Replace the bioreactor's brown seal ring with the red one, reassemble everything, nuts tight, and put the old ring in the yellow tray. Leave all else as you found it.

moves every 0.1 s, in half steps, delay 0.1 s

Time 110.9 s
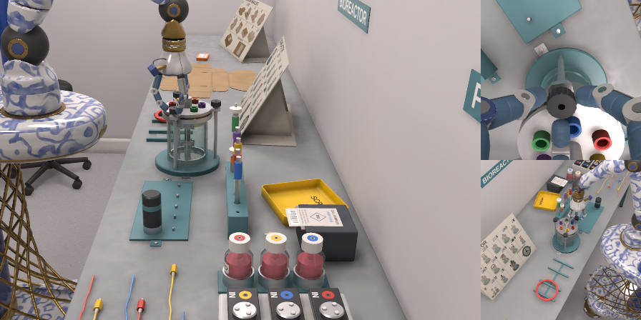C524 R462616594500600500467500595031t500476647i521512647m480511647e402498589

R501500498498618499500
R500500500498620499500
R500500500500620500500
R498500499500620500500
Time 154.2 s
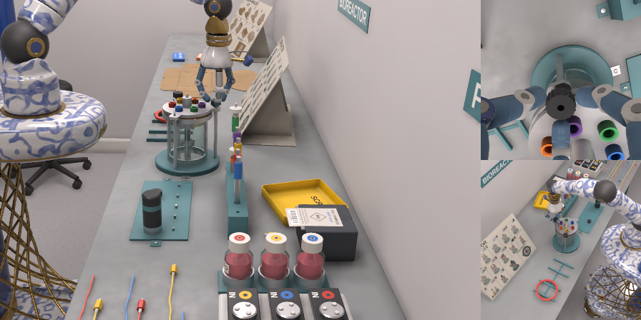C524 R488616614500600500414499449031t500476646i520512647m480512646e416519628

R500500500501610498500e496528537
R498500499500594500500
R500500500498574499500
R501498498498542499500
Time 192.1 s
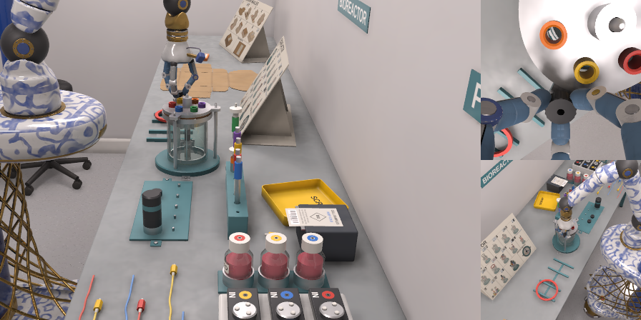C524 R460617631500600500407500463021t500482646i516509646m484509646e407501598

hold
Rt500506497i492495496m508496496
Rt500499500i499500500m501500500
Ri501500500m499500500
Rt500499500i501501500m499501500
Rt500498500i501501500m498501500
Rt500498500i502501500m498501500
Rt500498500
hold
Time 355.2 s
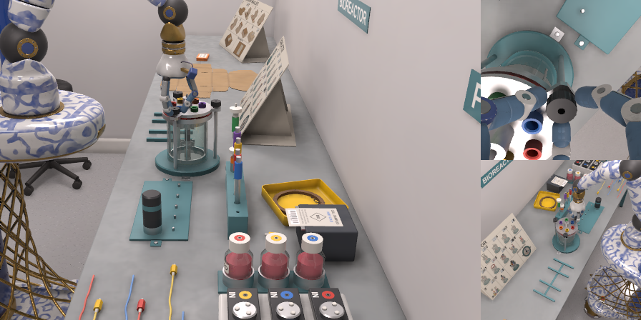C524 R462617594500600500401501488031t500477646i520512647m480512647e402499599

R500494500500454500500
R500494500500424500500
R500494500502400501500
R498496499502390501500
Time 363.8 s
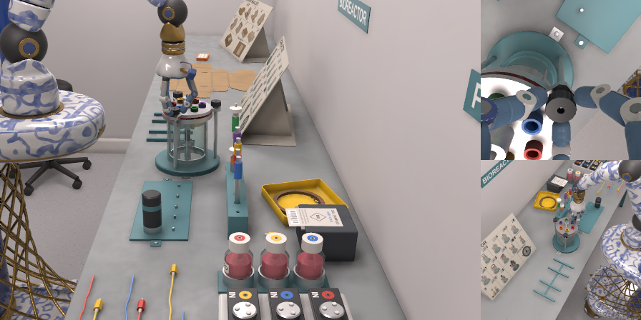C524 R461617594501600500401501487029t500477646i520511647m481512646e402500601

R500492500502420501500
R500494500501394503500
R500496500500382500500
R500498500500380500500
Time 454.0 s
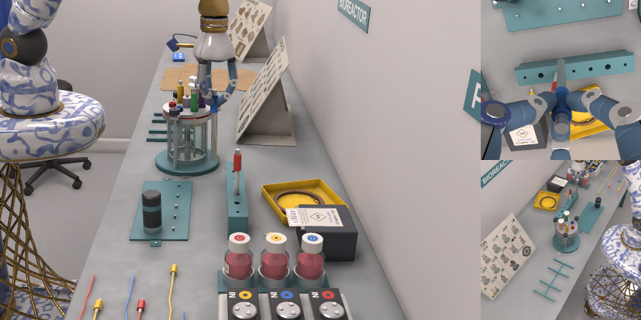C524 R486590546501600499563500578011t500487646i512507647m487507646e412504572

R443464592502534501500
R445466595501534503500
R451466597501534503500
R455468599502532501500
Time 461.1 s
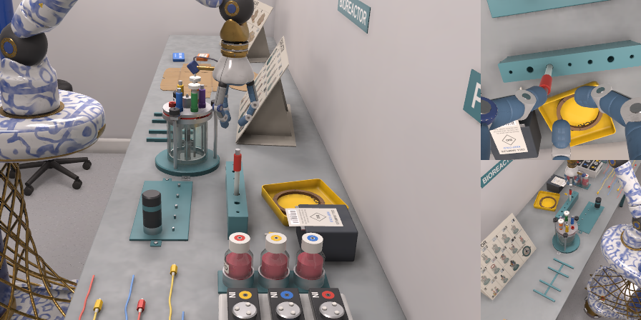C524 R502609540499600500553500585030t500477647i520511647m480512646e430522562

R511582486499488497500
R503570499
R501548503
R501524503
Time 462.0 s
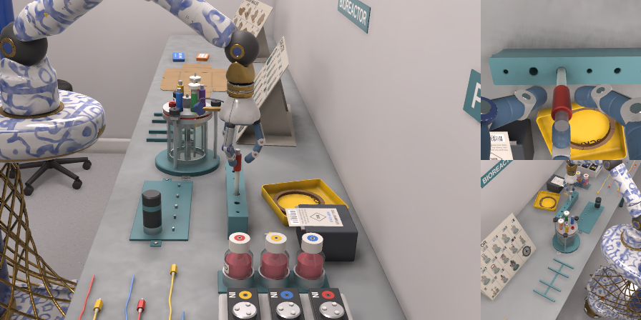C524 R504626537500600500547500588029t500477647i519511647m480512646e434528559

Rt500505500m504498500
Rt500505500i495497500m505497500
Rt500505500i495497500m505497500
Rt500505500i495497500m505497500
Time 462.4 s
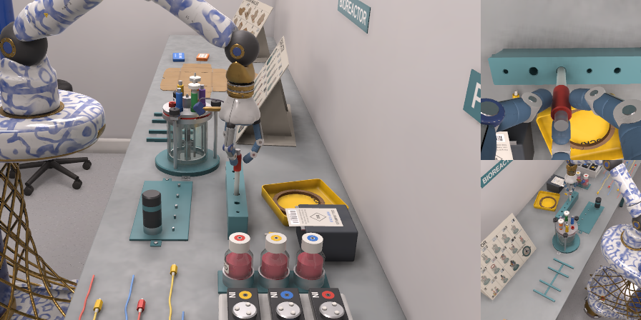C524 R504626537500600500547500588017t500484647i514508647m485509647e434528559

Rt500505500i495497500m505497500
Rt500504498i494497497m505497497
Rt500509494i487492491m513492492
Rt500515491i480488486m520488487
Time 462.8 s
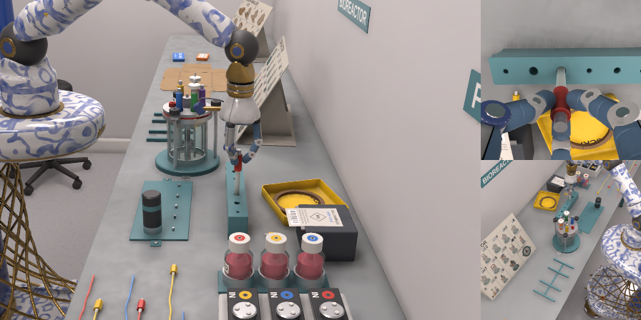C524 R504626537500600500547500588013t500486647i512507647m487508647e434528559

Rt500516491i479488486m520488487
Ri480489487
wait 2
R500476500
R500450500
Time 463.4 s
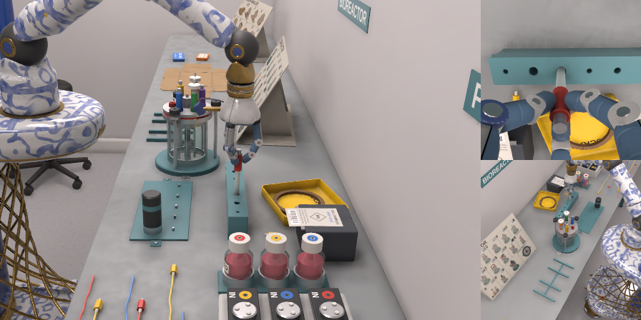C524 R504626537500600500547500588012t500486646i511506647m487507646e433528559

R498422499
R495404501
R474402508500502500500
R450412514
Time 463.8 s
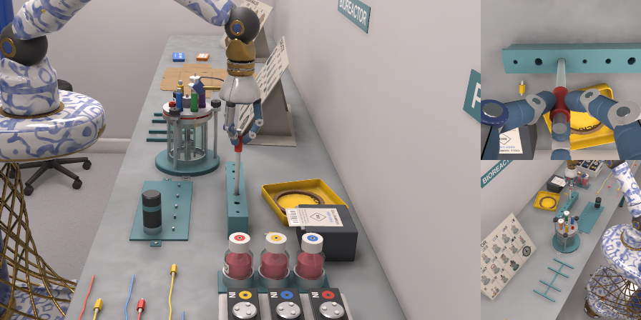C524 R503608537501600500547500588012t500486646i511506647m487507646e427520561

R429426525499502502500
R417440537499502502500
R414452551501504503500
R414458558
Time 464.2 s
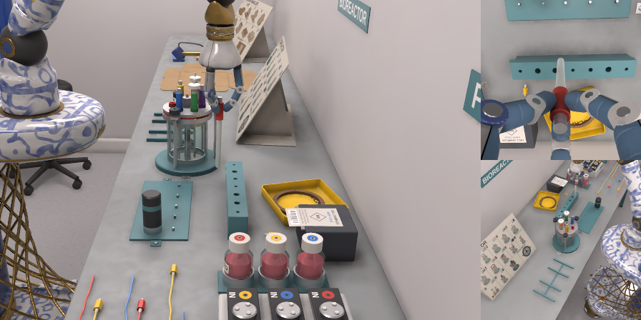C524 R488594543501600499549500587012t500486646i511506647m487507646e411505568

R420462564502502501500
R423464573502502501500
R431466580501502503500
R440468585501504503500
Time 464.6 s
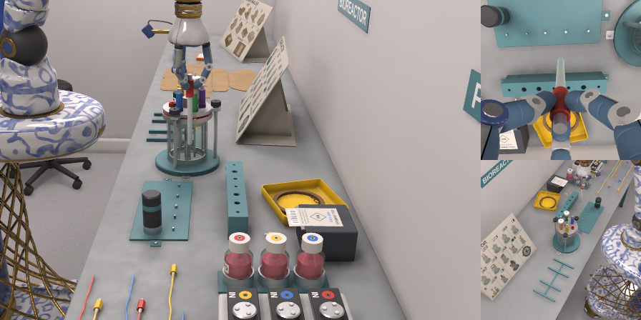C524 R471586557501600500550500587012t500486646i511506647m487507646e394496577

R445470591
R452470595
R463472601501502503500
R472474602
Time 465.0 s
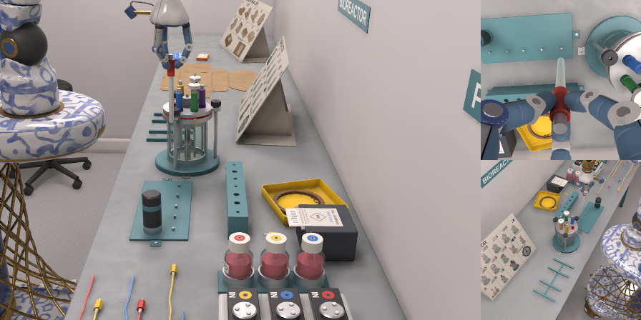C524 R460579577501600499552500586012t500486646i511506647m487507646e381492585

R481478605502504501500
R489482608
R502490606502502501500
R509500598500502500500
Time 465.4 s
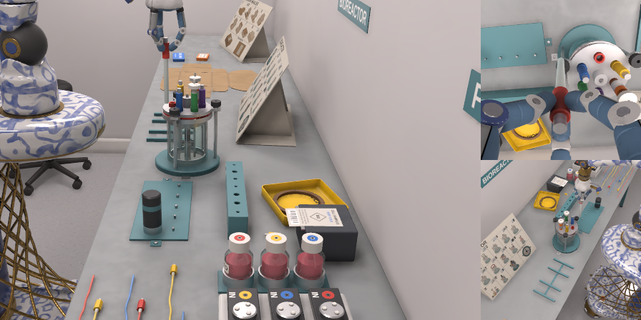C524 R456575599501600499553500585012t500486646i511506647m487507646e378492588

R512514573
R509524543
R506518517
hold
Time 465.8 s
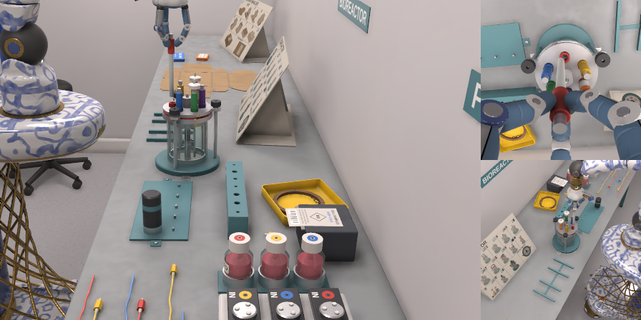C524 R458578612500600499554501584012t500486646i511506647m487507646e383493588

hold
hold
R500500500
hold
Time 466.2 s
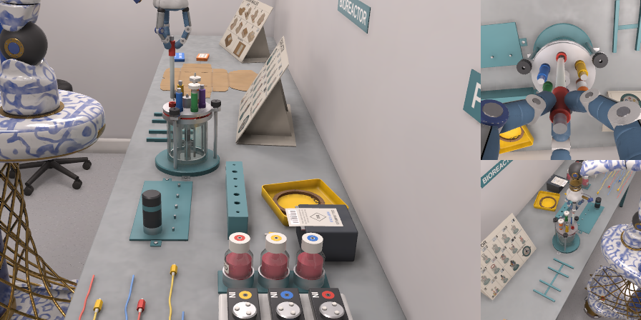C524 R458578613501600499554500584012t500486646i511506647m487507646e383493588

R500502500
R500506500502500501500
R500508500
R500508500
R498510499
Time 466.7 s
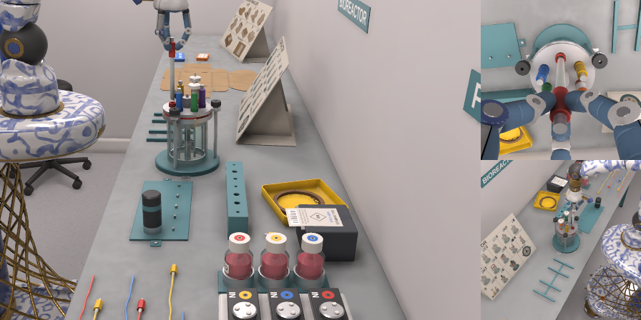C524 R458580613500600500554500584012t500486646i511506647m487507646e384493588

R498510499
R500510500
R502508501
R500506500
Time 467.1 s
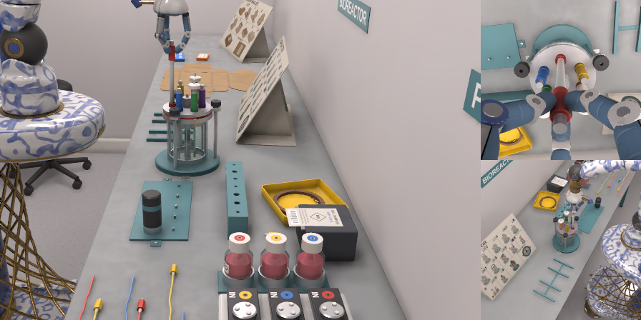C524 R458582613500600500554500584012t500486646i511506647m487507646e385493588

hold
hold
R500500500
hold
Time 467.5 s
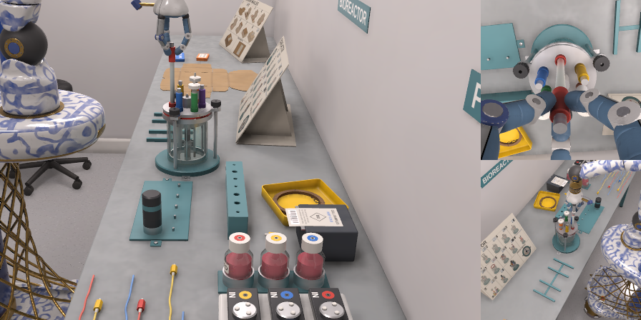C524 R458582613500600500554500584012t500486646i511506647m487507646e385493588

hold
R500518500
R500544500
R500568500
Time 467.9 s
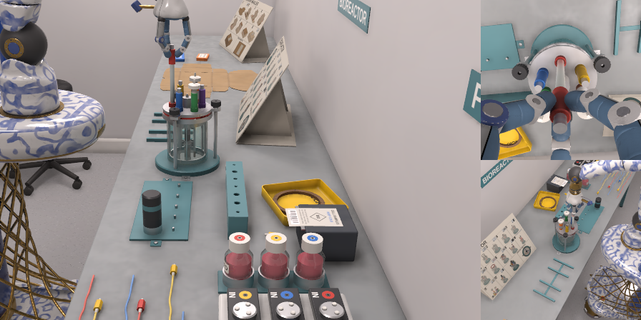C524 R458587613500600500554500584012t500486646i511506647m487507646e387493588

R500580500
R498584499
R498582499
R499566502
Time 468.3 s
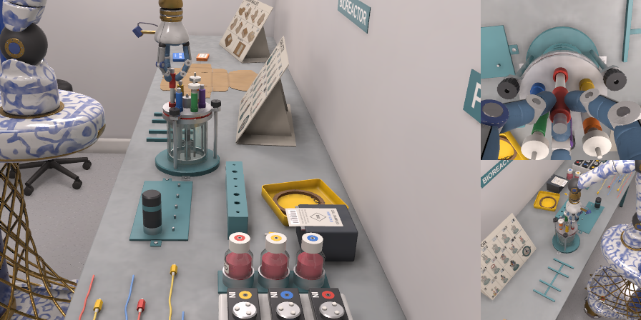C524 R458605613500600500554500584012t500486646i511506647m487507646e396496588

R500544500
R498522499
R500508500
hold
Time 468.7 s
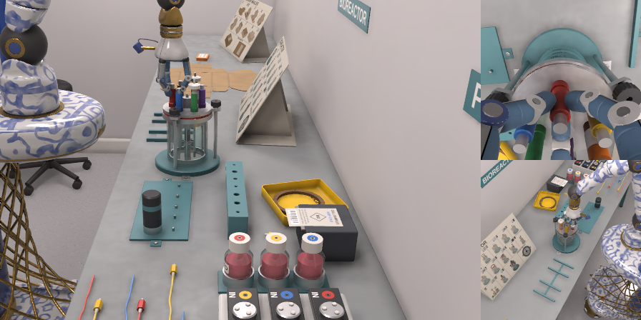C524 R458611613500600500554500584012t500486646i511506647m487507646e400497588

hold
Rt500514493i482491488m517489489
Rt500506497i491496495m508495495
Rt500499500i501500500m500500501
Rt500499500i501500500m499501500
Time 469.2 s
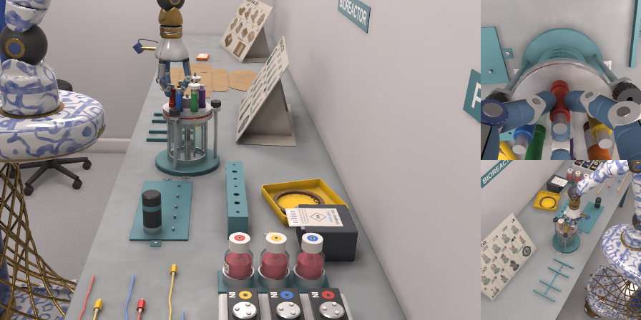C524 R458611613500600500554500584013t500485646i512507647m486508647e400497588

Rt500498500i501501500m499501500
Ri501501499m499501499
Rt500497500i503502500m497502500
Rt500493500i507504500m494503500
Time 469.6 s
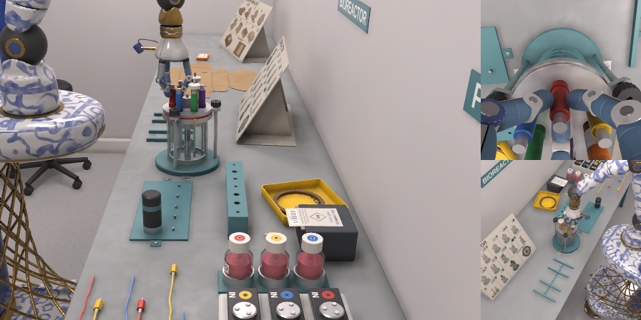C524 R458611613500600500554500584018t500483646i514508646m485509647e400497588

Rm495502500
Rt500496500i504503500
Rt500499500m499501500
hold
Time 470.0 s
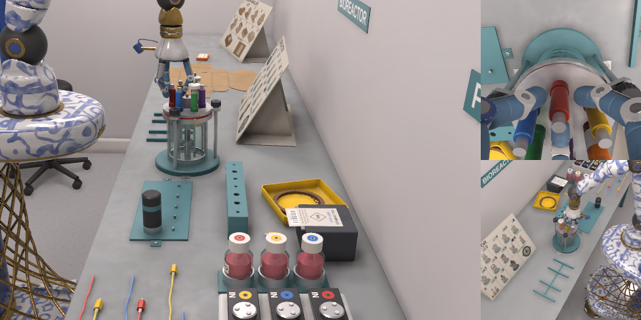C524 R458611613500600500554500584030t500477646i520511647m480511647e400497588

hold
R499474497t500496500i504502500m497502500
R499448490t500491500i508505500m492505500
R497434466t500488500i511506500m489506500
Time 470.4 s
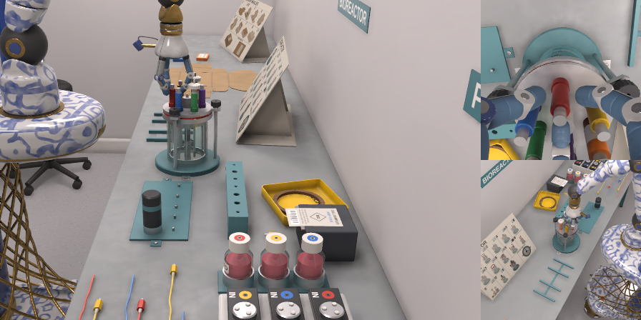C524 R458606612500600500554500584037t500473646i523513647m478513647e396496588

R495438439500498500500
R494458413
R494484398499498502500
R495506392499496502500
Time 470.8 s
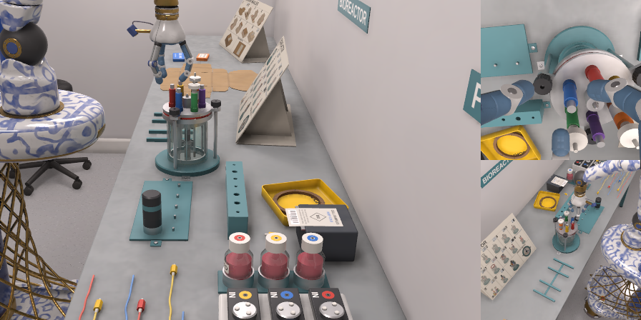C524 R457597595500600500553500585055t500464646i531518647m469518647e387493585

R497520393
R497528393500498500500
R496534395500498500500
R497538396498498499500
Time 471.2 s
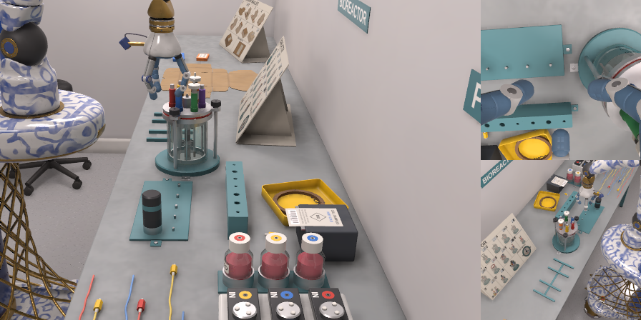C524 R456602572500600501551499586056t500464646i531518647m469518647e389494580

R498542398497498501500
R498544398497498501500
R500546400498496499500
R500546400
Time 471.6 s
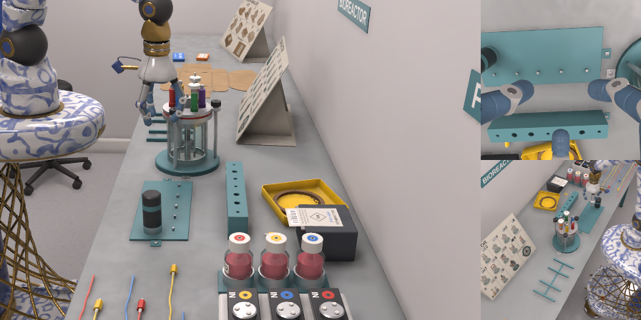C524 R456612550500600501550500587056t500464646i531518647m469518647e397498572

R501548401498498499500
R503550402498498499500
R502552403498498499500
R503554406498498499500
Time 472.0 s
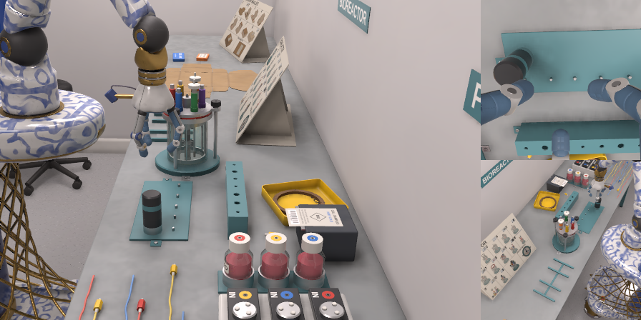C524 R457622529500600501548499588056t500464646i531518647m469518647e405505559

R502556415498498499500
R503552441498498499500
R502544469
R503526490
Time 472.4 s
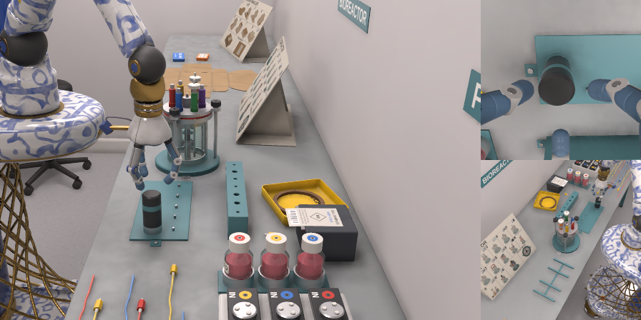C524 R457633515500600501547499588056t500464646i531518647m469518647e411513549

hold
hold
hold
R500500500
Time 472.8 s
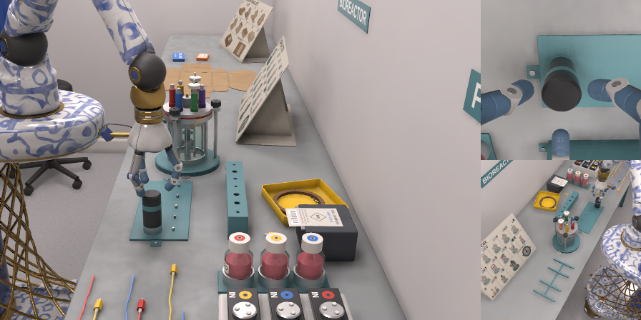C524 R458634515500600500547500588056t500464646i531518647m469518647e412513549

R500504500
R500522500
R502540501
R502548501
R500544500
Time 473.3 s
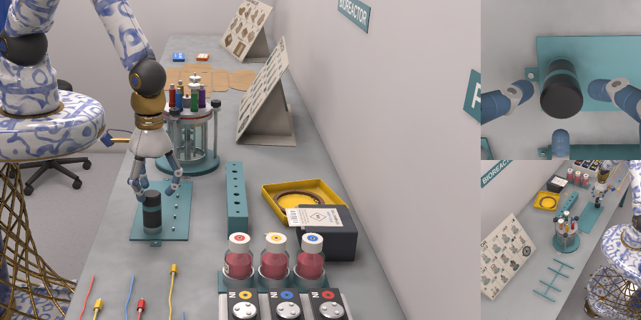C524 R458640515500600500547500588056t500464646i531518647m469518647e415517546

R499526502
hold
hold
hold
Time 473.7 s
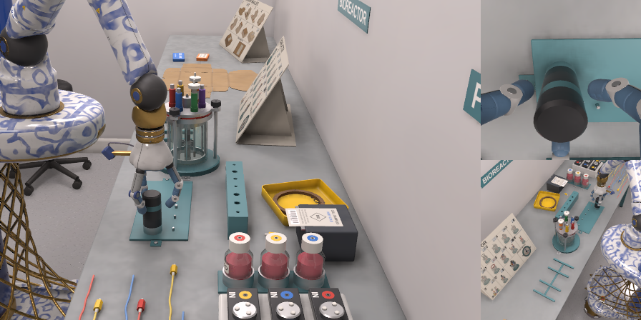C524 R458645515500600500547500588056t500464646i531518647m469518647e416519545

Rt500502500i497499500m503499500
Rt500505500i495497500m505498500
Rm505497500
Rt500505500i495497500m504497500
Rt500505500i495497500m504497500
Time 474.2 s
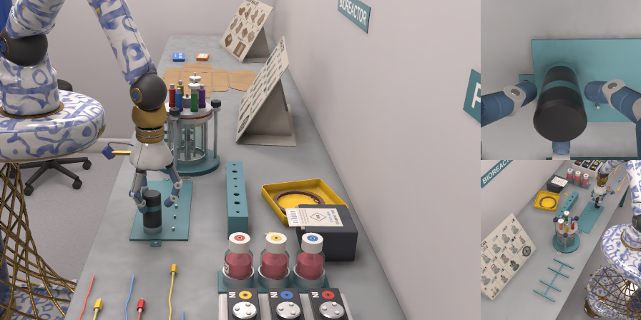C524 R458645515500600500547500588046t500469646i527515647m473516647e416519545

Rt500505500i495497500m505497500
Rt500499500i495497500
Rt500499500i500500499m505497500
Rt500506498i493496497m506497497
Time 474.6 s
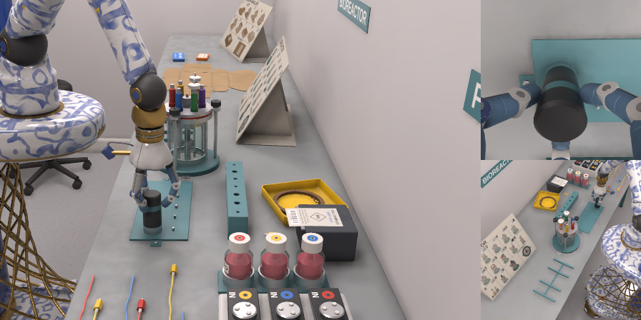C524 R458645515501600500547500588039t500471647i524514647m478512647e416519545

Rt500517494i480489490m518490491
Rt500521491i474485486m524487486
Rt500520492
Rt500519492
Ri476486487
Rm523486487
hold
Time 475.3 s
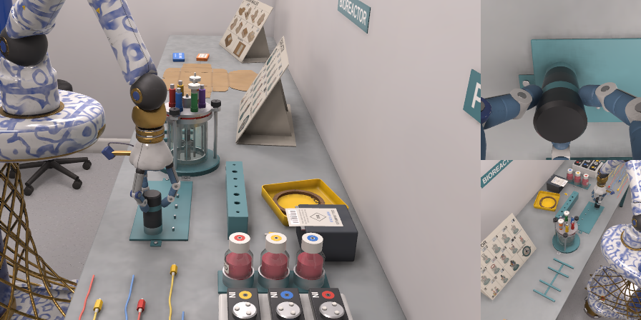C524 R458645515500600500547500588036t500473646i522513646m479512646e416519545

hold
R500474500
R500448507
R501426529t500520492i475485486m525486486
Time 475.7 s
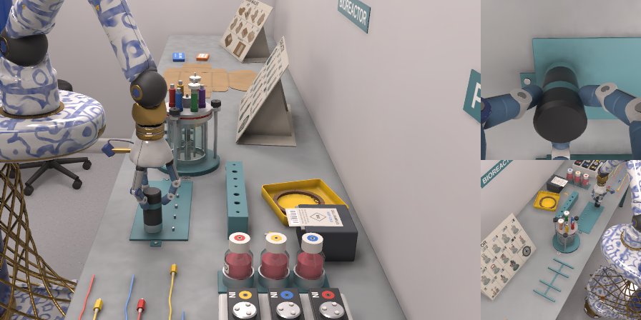C524 R458640516501600500547500588036t500473646i522513646m479512646e414516547

R505418554
R510418573t500523490i472483483m528485483
R510424581t500525488i469482480m530483480
R510430585t500526487i468481479m531482479
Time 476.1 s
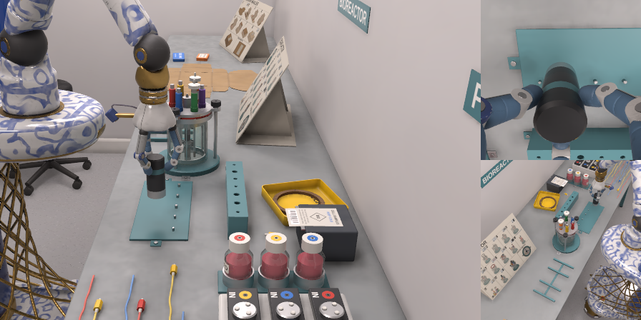C524 R459624530501600499547500588035t500474646i522513646m479513646e407505559

R510434588
R511436591
R513436592
R513436592
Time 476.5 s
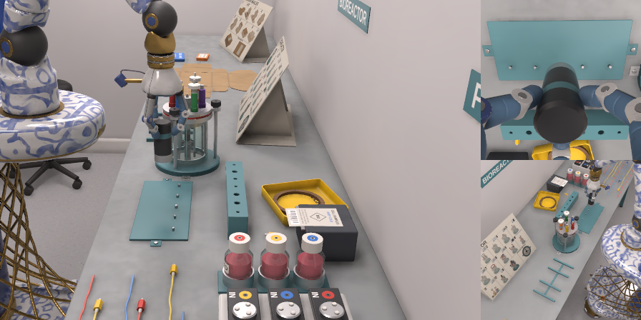C524 R461610549501600499547500588035t500474646i522513646m479513646e399499571

R513438592
R513440592500500500500
R513440592
R513440594
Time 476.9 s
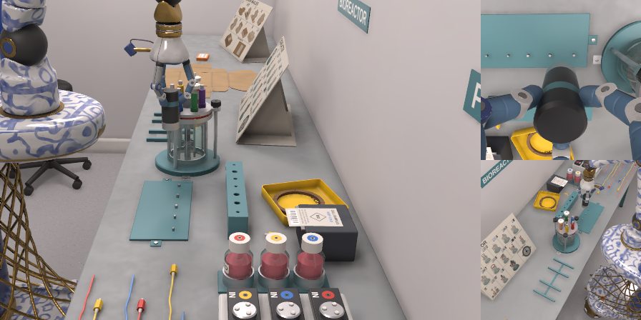C524 R463597568501600499547501588035t500474646i522513646m479513646e392495579

R513442594
R514444593
R514444593
R513446594
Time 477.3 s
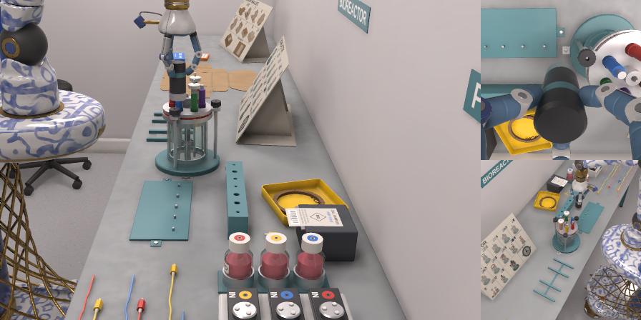C524 R466585589501600499547500588035t500474646i522513646m479513646e389494584

R513450594
R513458594
R513470587
R510494562
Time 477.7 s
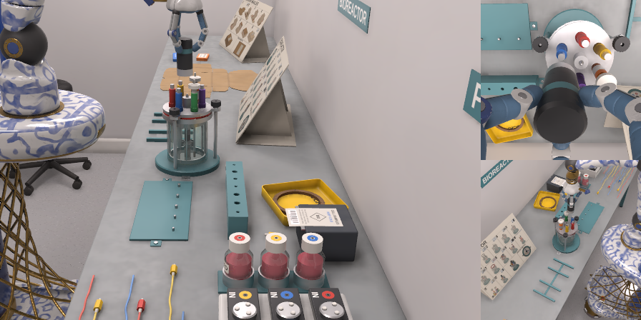C524 R468577608500600499547500588035t500474646i522513646m479513646e392495587

R504512535
R502512513
hold
hold
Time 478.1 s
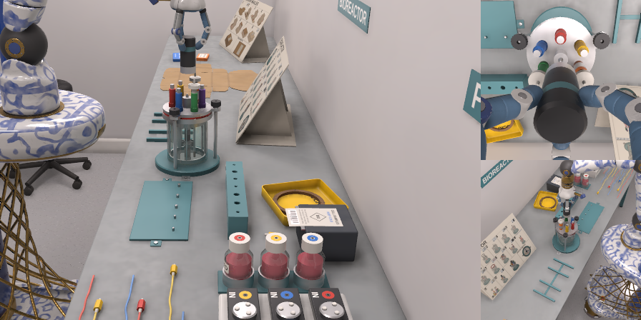C524 R469579613500600500547500588035t500474646i522514646m479513646e394495588

hold
hold
R498516499
R496534500499500502500
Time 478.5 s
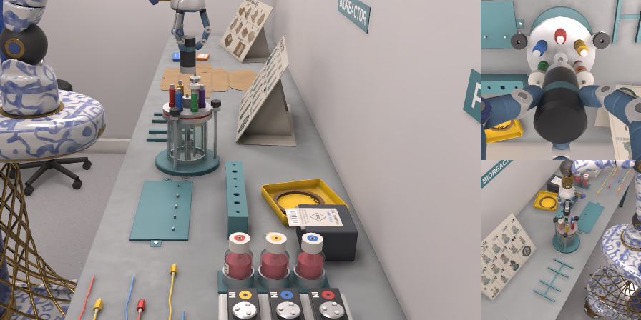C524 R469580613500600500547500588035t500474646i522514646m479513646e394495588

R496544500
R498548499
R500544500
R500536500
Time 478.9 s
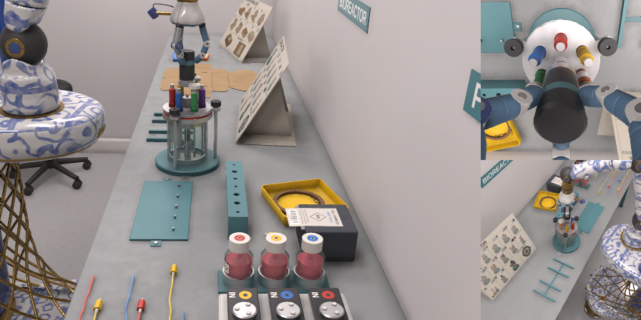C524 R468590613499600499547501588035t500474646i522514646m479513646e398497588

R498518499
R498504499
hold
hold
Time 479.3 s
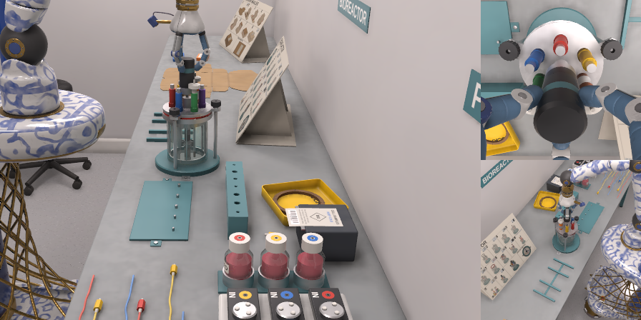C524 R468593613500600499547501588035t500474646i522514646m479513646e399497588

R500498500
R500502500
R500508500
R500510500
R498508499
R498508499
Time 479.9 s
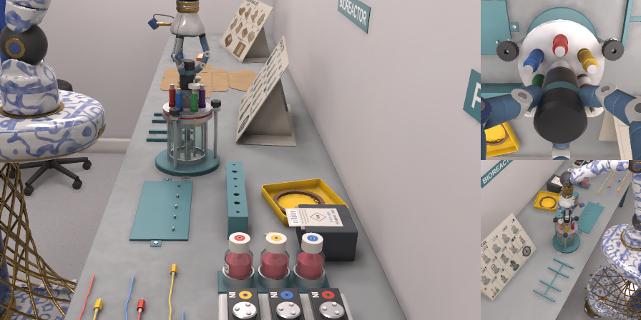C524 R468595613500600499547501588035t500474646i522514646m479513646e400497588

R500508500
R500508500
R500508500
R500508500
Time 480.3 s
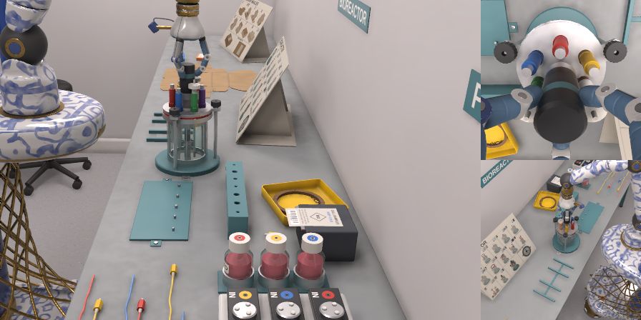C524 R468597613499600499547501588035t500474646i522514646m479513646e401498588

R500508500i467481478m531483480
R499506502
R497506501
R498508499
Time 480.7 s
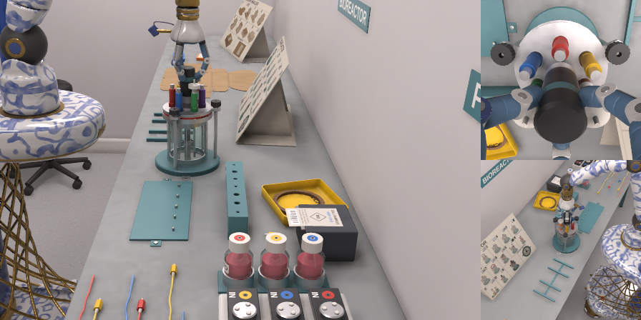C524 R468600613500600499547501588035t500474646i522514646m479513646e402498588

R500506500
R500502500
hold
hold
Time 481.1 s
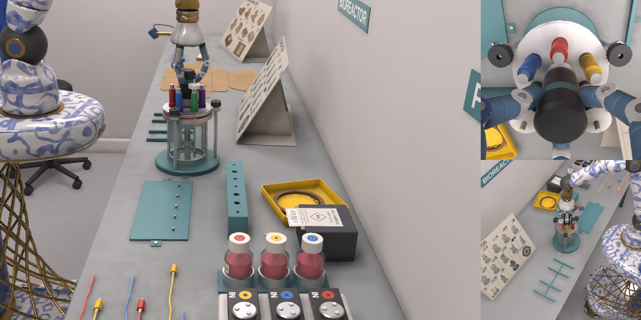C524 R468601613500600499547501588035t500474646i522514646m479513646e402498588

hold
R500500500t500515494i481489490m519490491
Rt500501500i498499500m502499500
Rt500499500i501500500m499500500
